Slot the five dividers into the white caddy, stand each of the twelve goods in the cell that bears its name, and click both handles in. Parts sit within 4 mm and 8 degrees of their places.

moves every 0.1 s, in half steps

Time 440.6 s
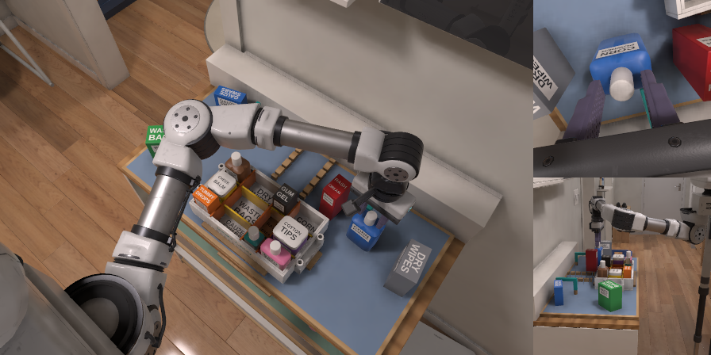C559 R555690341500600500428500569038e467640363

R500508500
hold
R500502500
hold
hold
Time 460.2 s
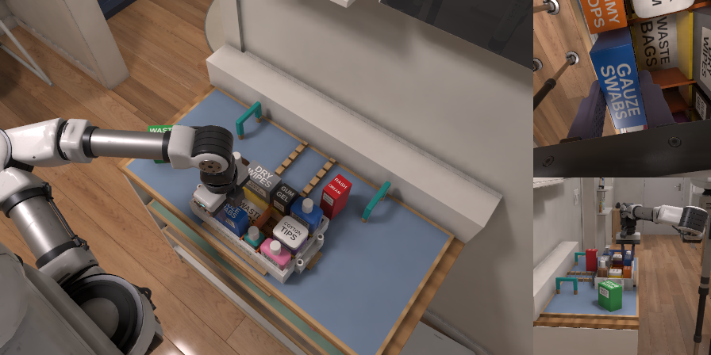C559 R478693348500600500563500577033e387632345

R499552498
R500538500e501522508
R500524500502500499512
R500512500
hold
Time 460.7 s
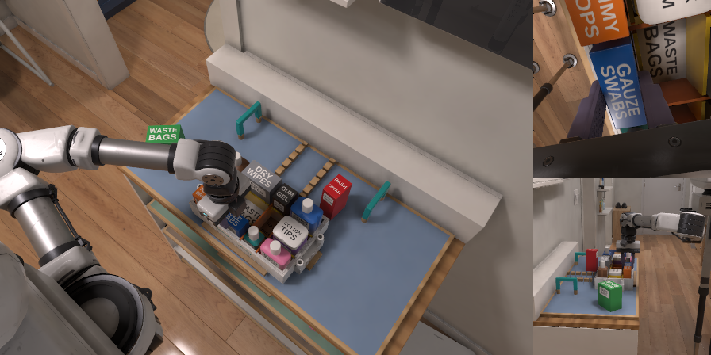C559 R478702347501600500563499577033e388636347

hold
hold
hold
hold
hold
R498478501500502500540
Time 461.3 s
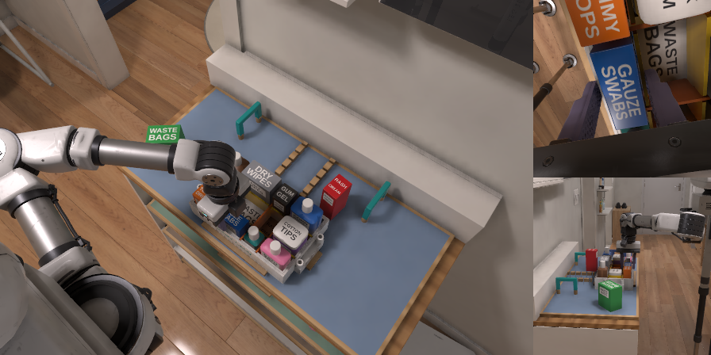C559 R478702347501600500563499577052e387636346

R496452506500502500540
R486420519500508500540
R473406533501514502500
R453416559501526502500e469500472
R435442582498536501500
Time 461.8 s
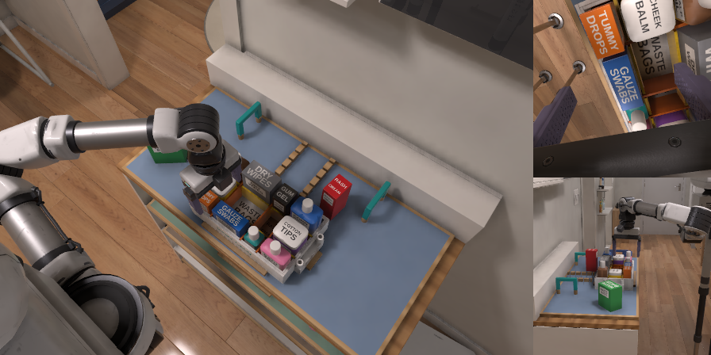C559 R472682356500600501573499568099e383632341

R421474601498544501500
R416496605501546502500
R416514605501546502500e469516474
R414524606501546502500e478510479
R412528606503546501500
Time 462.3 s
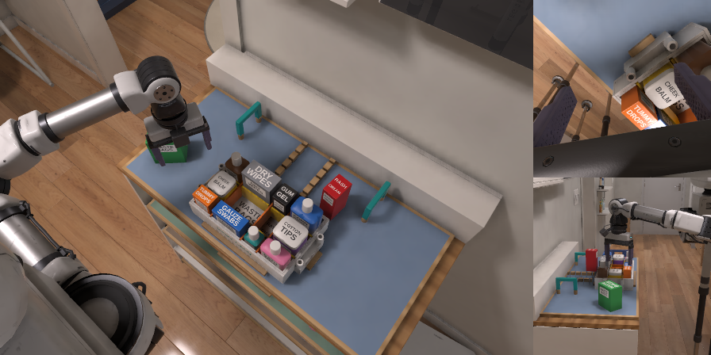C559 R451683382500600500594500535099e375638335

R418532604502546499500
R424532597502544499500
R434530584501538502500
R450524562501528502500
R468518542503518501500
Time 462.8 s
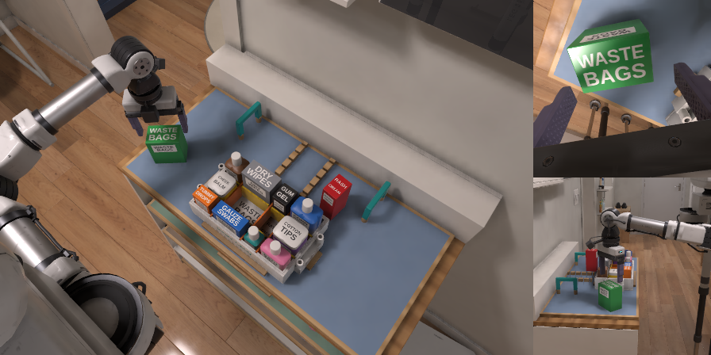C559 R435689402500600500600500504099e374646336

R483510520503510501500
hold
hold
hold
R501514502
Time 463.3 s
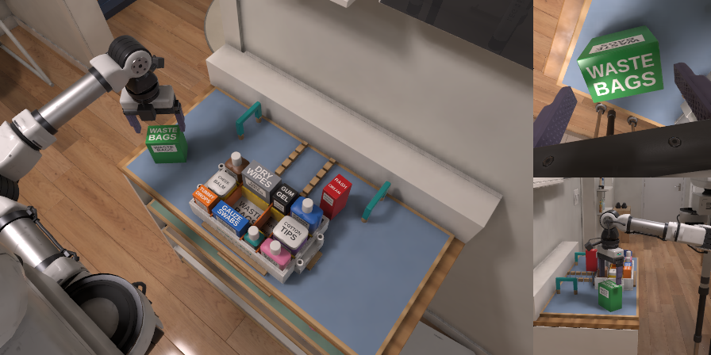C559 R434690404500600501600500501099e374647337

R501528502
R503536501
R500532500
R500524500
R500516500500498500479
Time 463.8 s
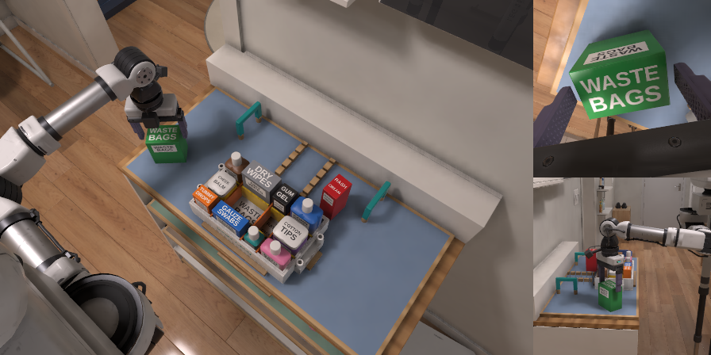C559 R434697404500600501600500501099e374650337

hold
R500504500500500500500
hold
hold
hold
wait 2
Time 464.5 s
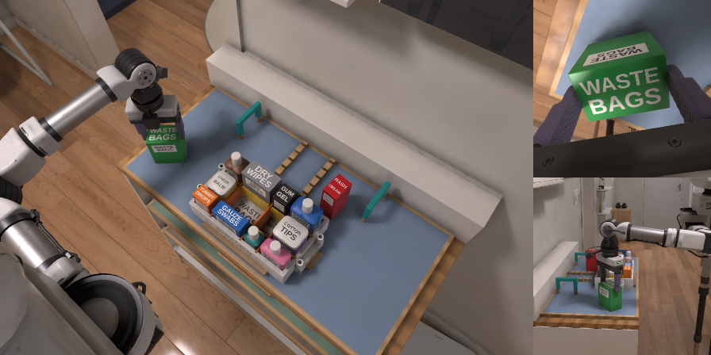C559 R434698404500600501600500502082e374650337

R500480500
R500452500
R502414499
R507390495500502500500e515418494
R526384478500510500500
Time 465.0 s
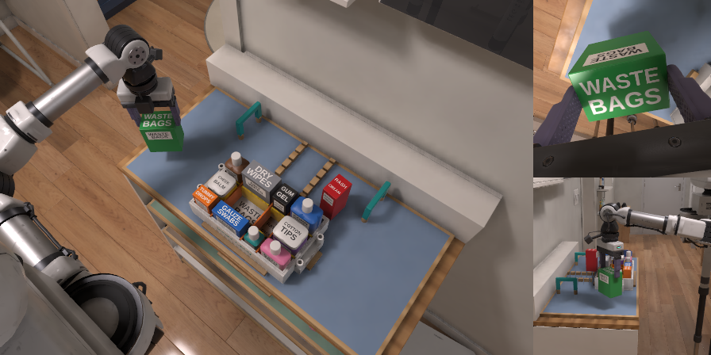C559 R435684404500600501600500501082e375642336

R546394461500518500500
R569410443500526500500
R581418434500530500500
R585422428500532500500
R586424425498534501500
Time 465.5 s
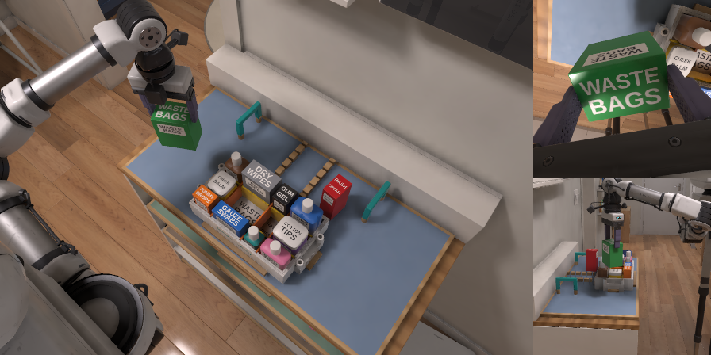C559 R451661389500600501598500480082e381627337

R591438423498536501500
R596458418500536500500
R601482416500538500500
R601500414499538498500
R595520421497536499500e552508546
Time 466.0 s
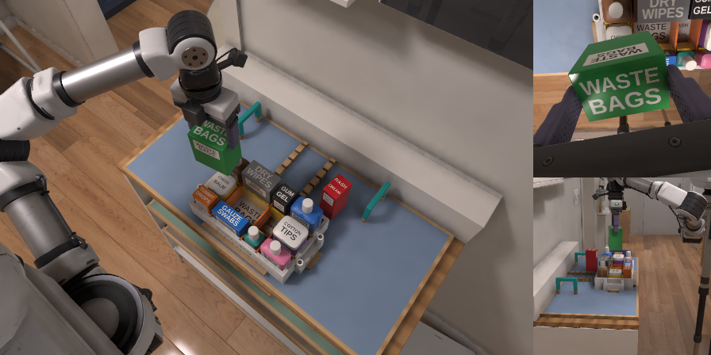C559 R475652369499600501587501450082e392620342

R580538432497530499500e546522548
R556572453500522500500e530536540
R531600472500512500500
R512612488
R505604496499502498500
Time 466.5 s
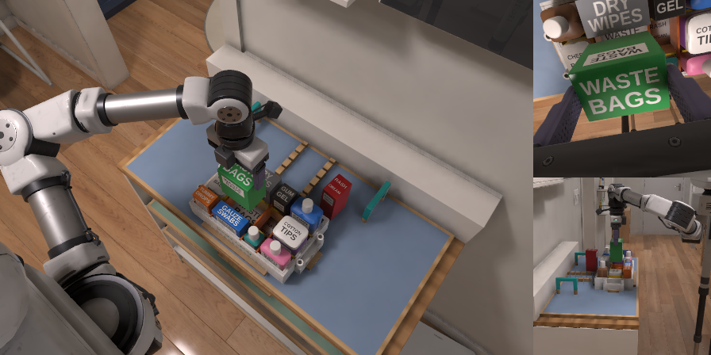C559 R487673358499600501577501436082e398628351

R501580497
R499552498
R500524500
hold
hold
hold
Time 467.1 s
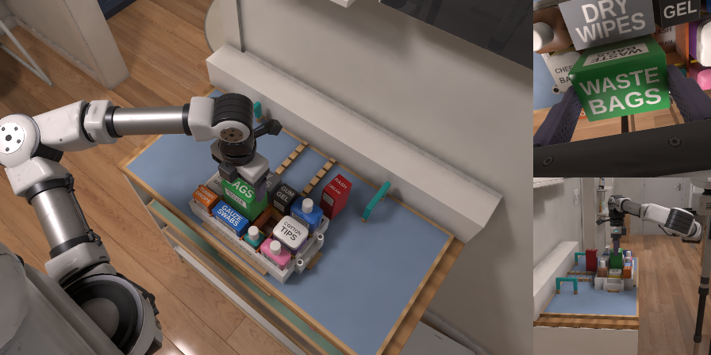C559 R487683358500600501577501436082e397634352

R498504501
R498514501
R500530500
R499544498
R500552500
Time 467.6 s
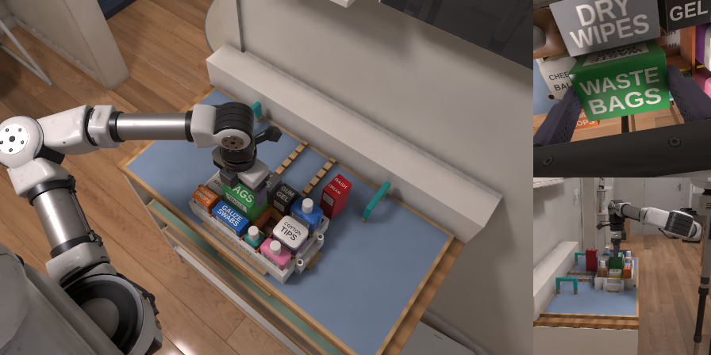C559 R487688358500600501577501436082e397636353

R500552500
R500540500
R499524498500500500513
R500510500
hold
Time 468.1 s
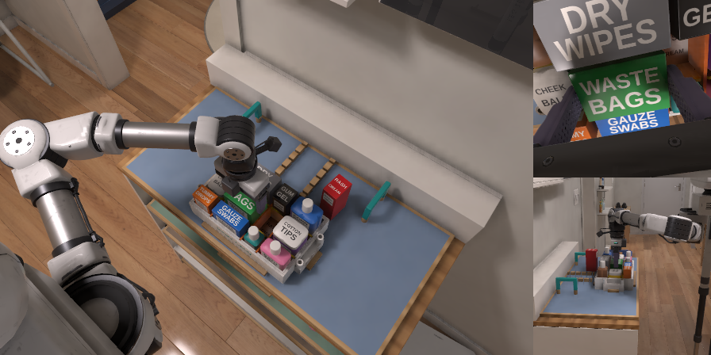C559 R487697358500600501577501436082e396640354

hold
R500500500
hold
hold
hold
R500478500
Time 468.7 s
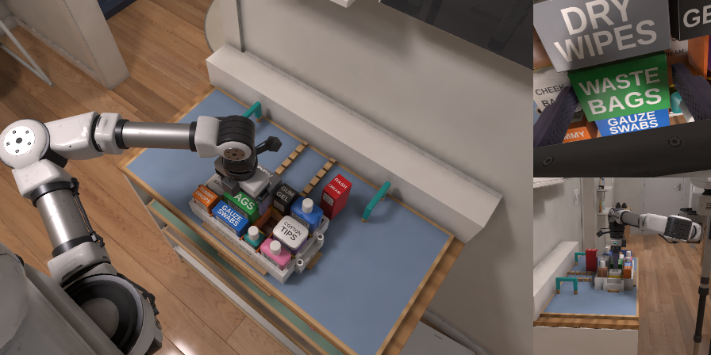C559 R487697358500600501577501436095e396640354

R503452501
R510418502
R522402501500502500460
R554410504500504500460
R587436507500506500460
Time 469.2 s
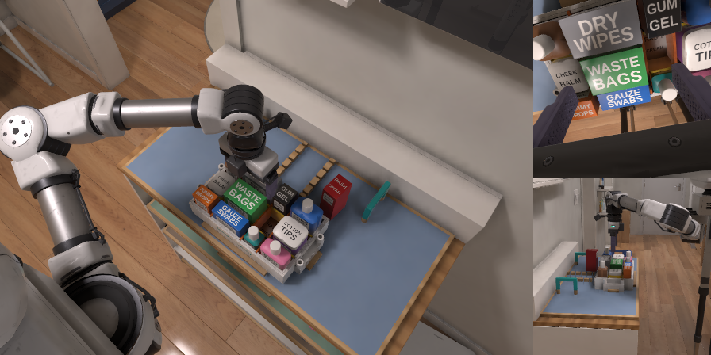C559 R492678358500600501576501435095e402631354

R617474509500506500500
R629504508500508500469
R631522508500508500500
R629530508499508498500e628518531
R618538507501508497500
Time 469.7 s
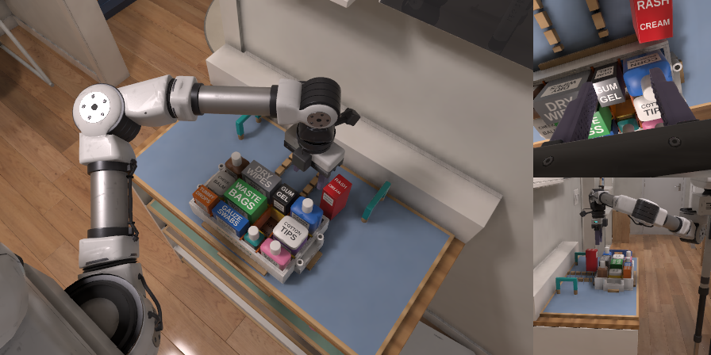C559 R523677360500600500572500431054e432628363

R600544506501506497500
R571538505502504499500
R545528505
R523514503501502497500
hold
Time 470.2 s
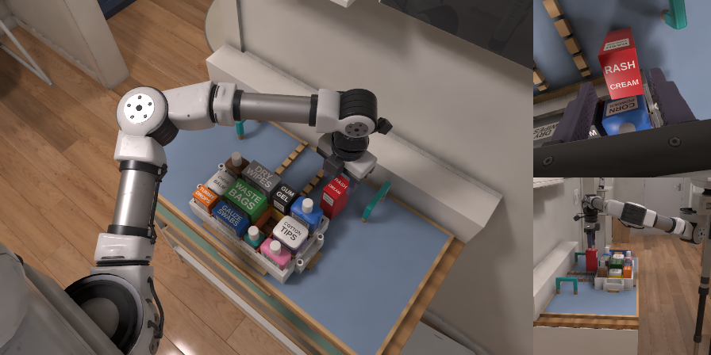C559 R539685361501600500569500428054e449632365

hold
R498500501500500500500
hold
R500508500
R500520500
R500530500
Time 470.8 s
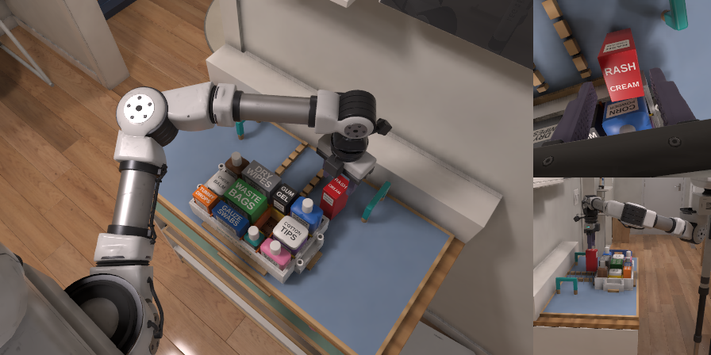C559 R539687361501600500569500428054e448633365

R500534500
R500530500
R500520500
R500510500500500500480
R500506500
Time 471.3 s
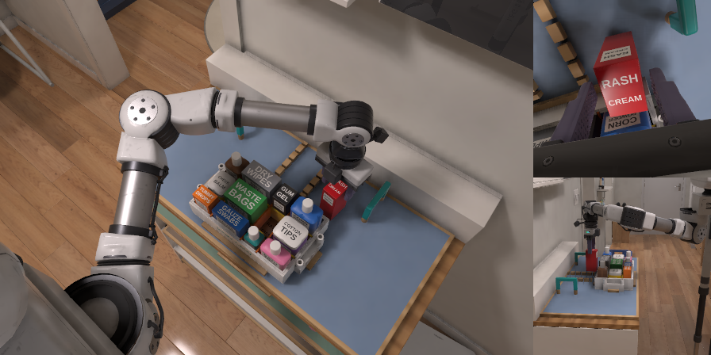C559 R539693361501600500569500428054e448636366

hold
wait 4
R500500500500500500496
hold
hold
R500480500
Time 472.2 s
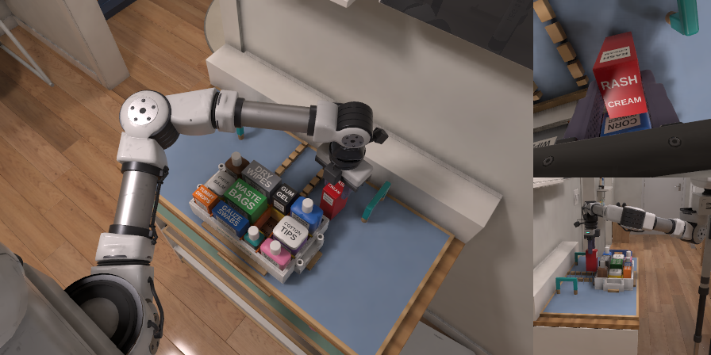C559 R539693361501600500569500428038e448636366

R500454500
R498418501
R496394500
R490378498
R482376493500498500500
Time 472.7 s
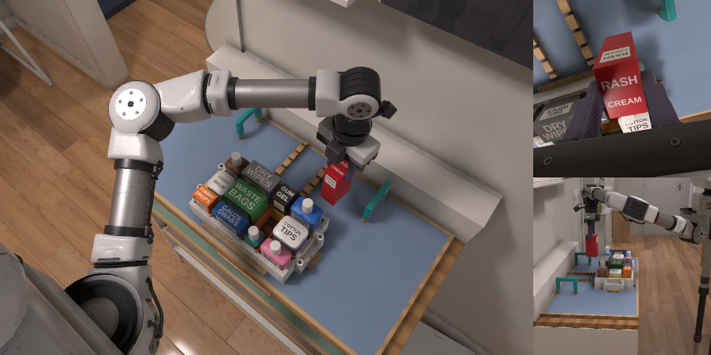C559 R538670360501600500569500428038e448627363

R472378490
R461386486501496502500
R439412478499494503500
R414440467498492501500e428476485
R394466460500492500500e403490486
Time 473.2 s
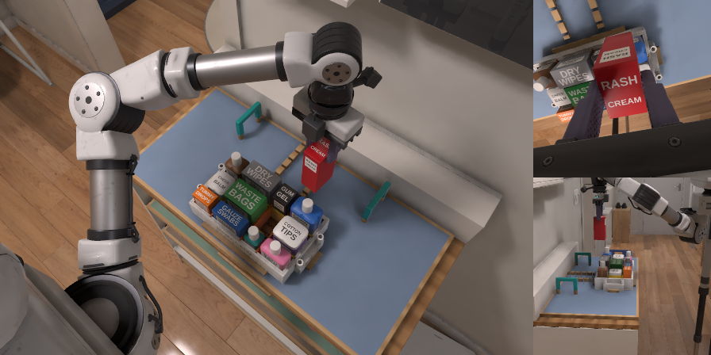C559 R523647355501600501573500431038e438615357

R386484457500490500500
R396514459499492503500
R412546466499492503500
R441586477
R464610487498498501500
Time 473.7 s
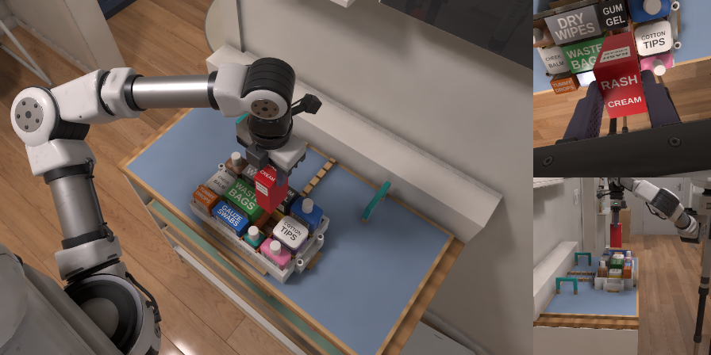C559 R502658347500600501577501436038e415618354

R484614492
R494600496
R499574498
R501548497
R501522497
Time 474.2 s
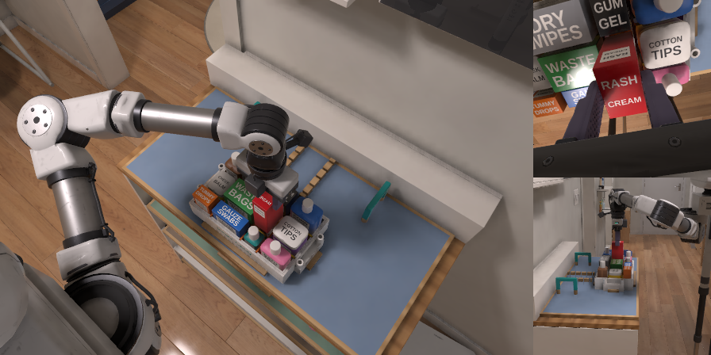C559 R501677346499600500577501436038e411628357

R500506500
hold
hold
R500500500
R500504500
R500508500
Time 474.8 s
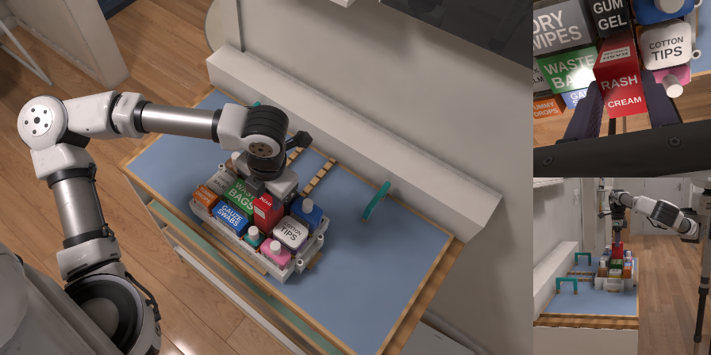C559 R500678346500600501577501436038e411628357

R501522502
R501540502
R500552500
R499554498
R499546498
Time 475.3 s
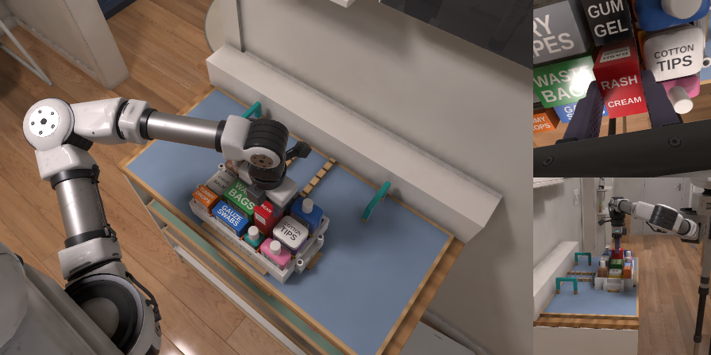C559 R500688347499600501577501436038e411632359

R499532498
R500518500500500500510
R500506500500500500506
hold
hold
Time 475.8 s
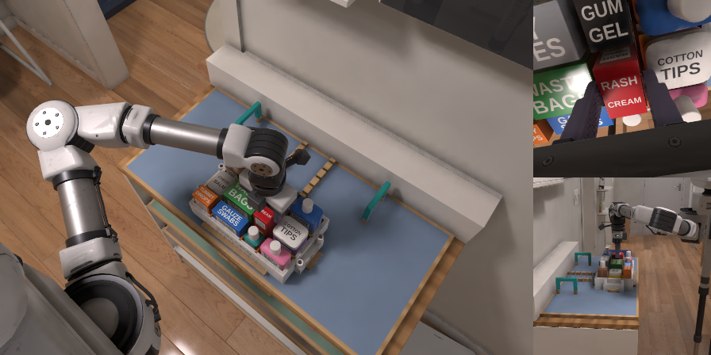C559 R500692346499600501577501436044e411634359

hold
R500500500
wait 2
R500476500
R503448501e503486497
R510416504
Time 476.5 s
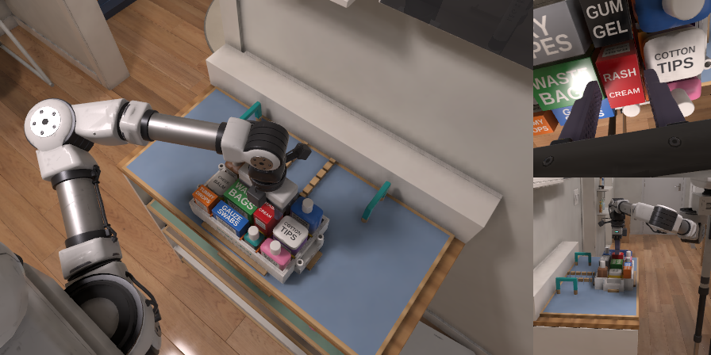C559 R501686347499600501577501436044e411632359

R523404508500500500485
R553422512
R586456518
R615492525
R630514530
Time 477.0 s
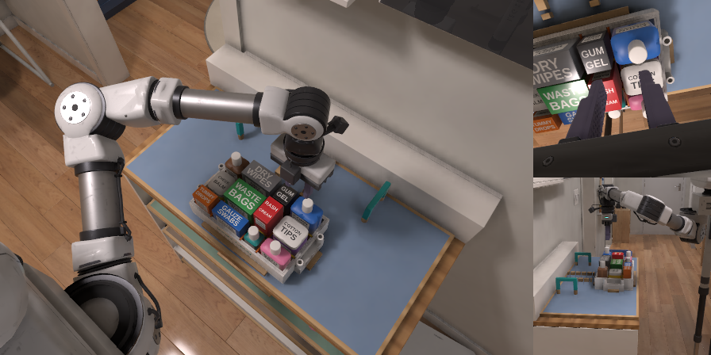C559 R519673351499600500577501436029e427625361

R634534530
R632548529501500497500
R626562527
R619570526
R610572523
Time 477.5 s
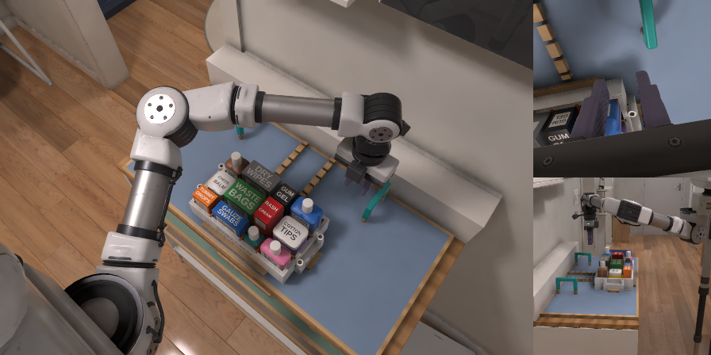C559 R551686357500600500577500436029e458631363

R596566522
R572552517
R549536512
R522518506
hold
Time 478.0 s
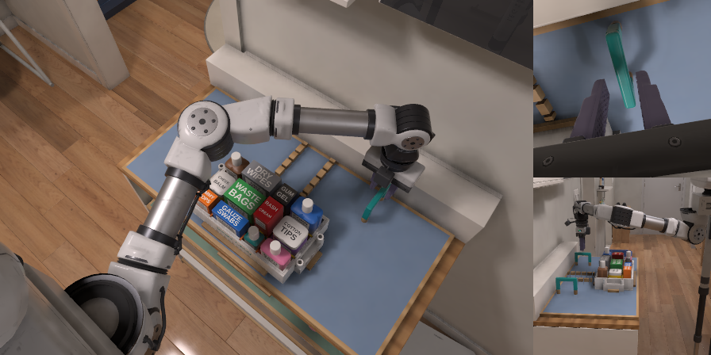C559 R564695360500600500577500436029e474638361

R501502502501498497500
hold
hold
R500512500
R500526500
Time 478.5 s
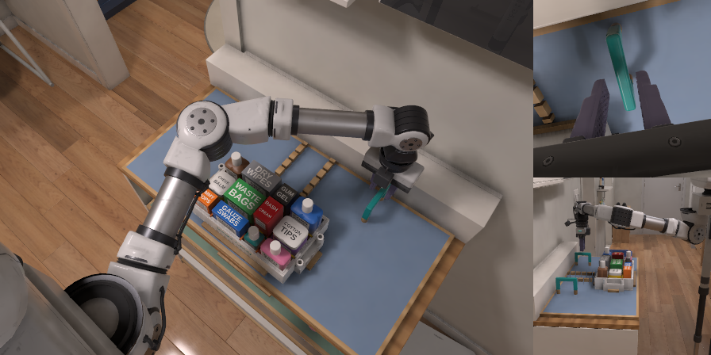C559 R565695360501600500577499436029e473638361

R499536498
R499534498
R500524500
R501514502500500500471
R500506500
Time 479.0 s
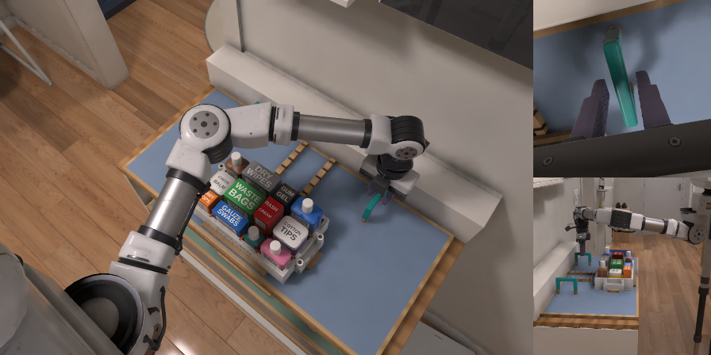C559 R565702360501600500577499436029e473641362

R500504500
hold
hold
hold
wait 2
R500476500
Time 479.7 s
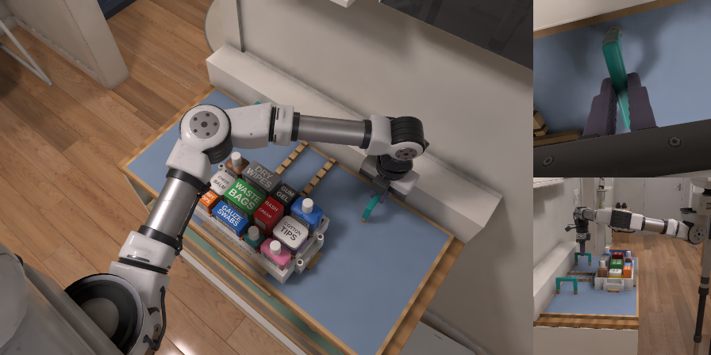C559 R565703360501600500577499436013e473642362

R500450500
R497414499
R491398495
R472406479
R448436459
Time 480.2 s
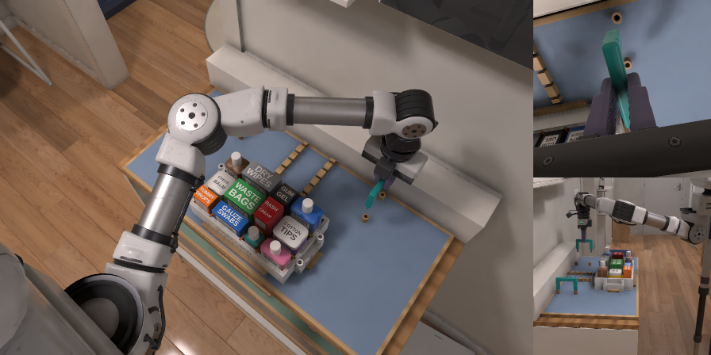C559 R561682357501600501577499436013e471632360

R418466439e427472511
R398486423e410480514
R388504415e403486512
R388518415e410490508
R397530420e420498505
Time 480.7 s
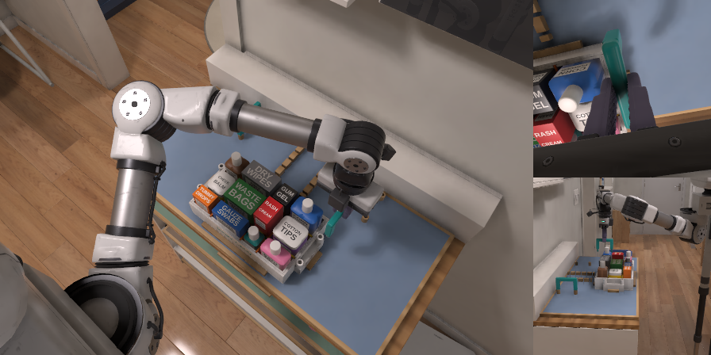C559 R536682339501600501577500436013e450627362

R410536430e437520509
R433534448e461544514
R458528468e477538512
R480518484e492522506
hold
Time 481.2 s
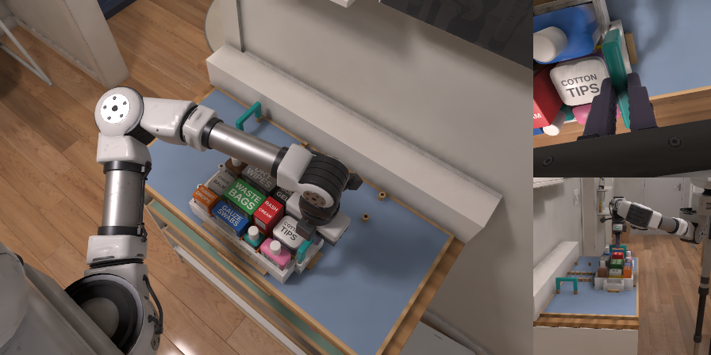C559 R523688330501600501577500436013e439632365

hold
hold
R500502500
R500506500501502502500
R501510502
R501512502
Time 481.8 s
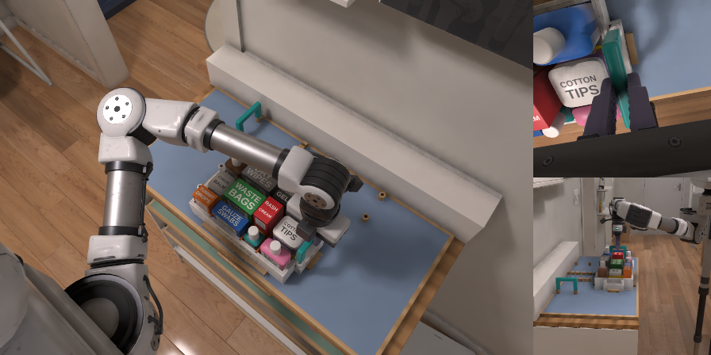C559 R523690330500600501577501436013e440633365

R500512500
R499510498
R500506500
hold
hold
hold
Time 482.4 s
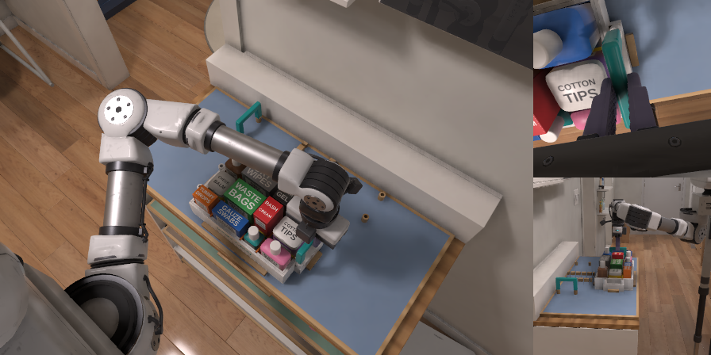C559 R523691330500600501577501436013e440634365

R500506500
R500512500
R500516500
R500516500
R500514500
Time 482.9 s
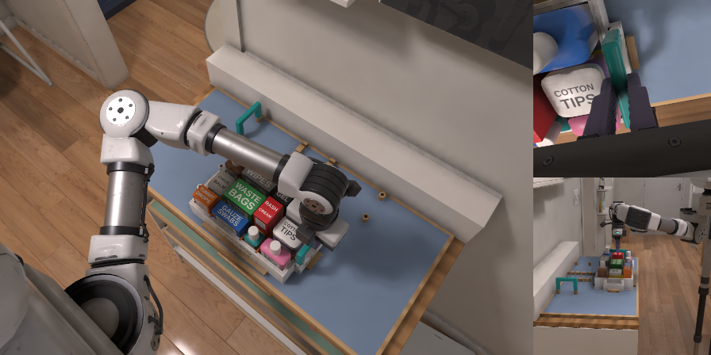C559 R523694330500600501577501436013e440635366

R500512500
R500514500
R500516500
hold
hold
R500508500
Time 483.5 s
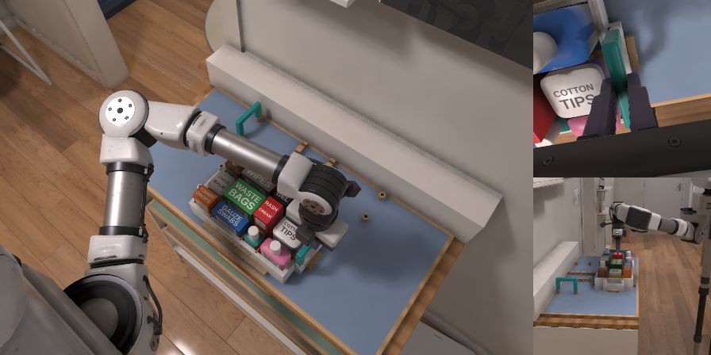C559 R523694330500600501577501436013e440635366

R500504500
R500500500
R500498500
R500496500
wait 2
R500498500500500500510
R500500500500500500506
hold
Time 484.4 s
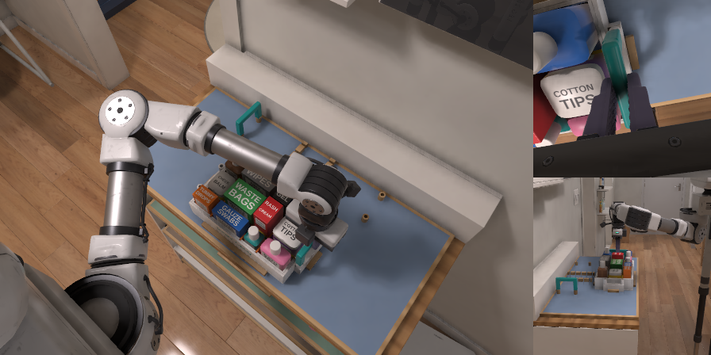C559 R523694330500600501577500436017e440635366

hold
R500500500
hold
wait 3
R500478500
R501454502
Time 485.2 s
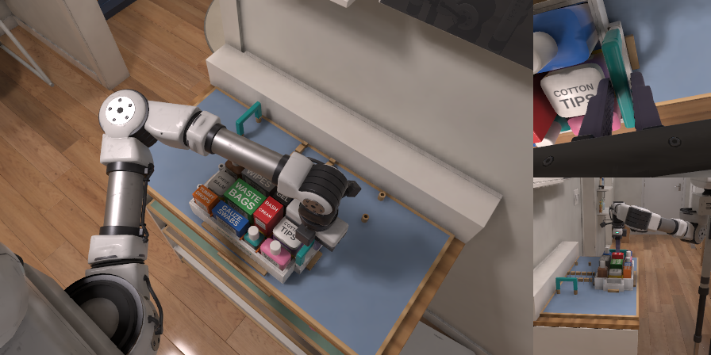C559 R523693330500600501577500436019e440635365

R498422510
R493404520500500500510
R482414545
R473442570
R462476596e444518500
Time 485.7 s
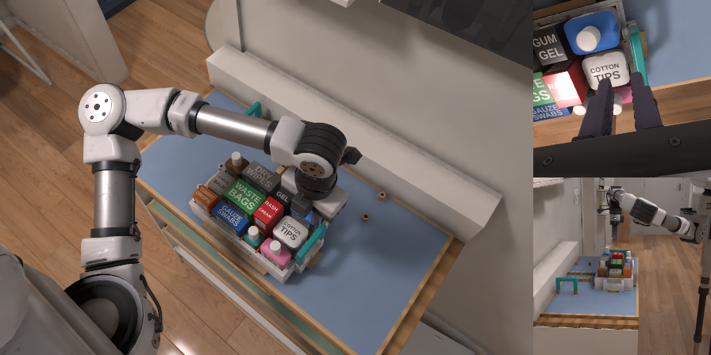C559 R520674338500600501577500436021e434628363

R457498614
R451514620
R452520622
R453528620
R455534619
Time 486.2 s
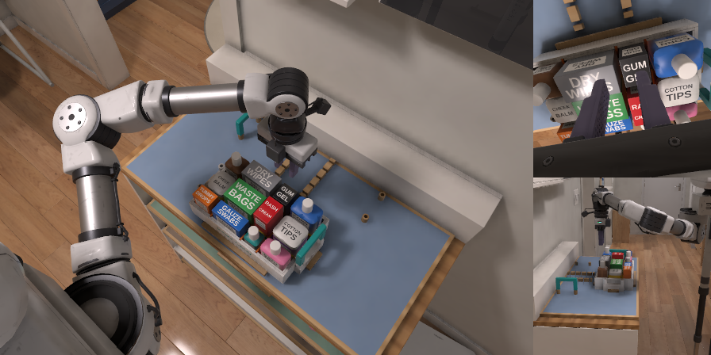C559 R509676367500600500577500436029e420635363

R455538619
R455538619
R454538617
R454538617
R455538619502498499500
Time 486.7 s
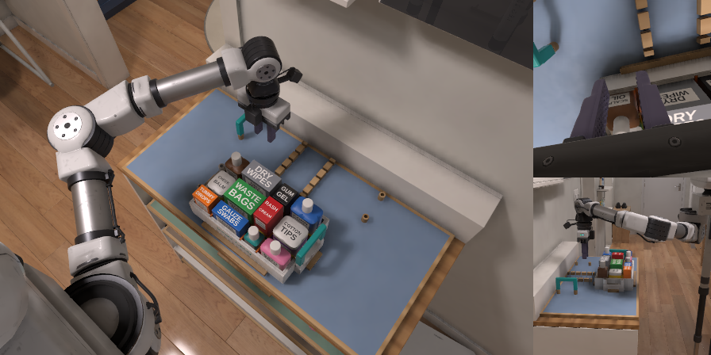C559 R498686396500600500577500436029e415643363

R456538618
R459536608
R465532593
R474524567
R486516545
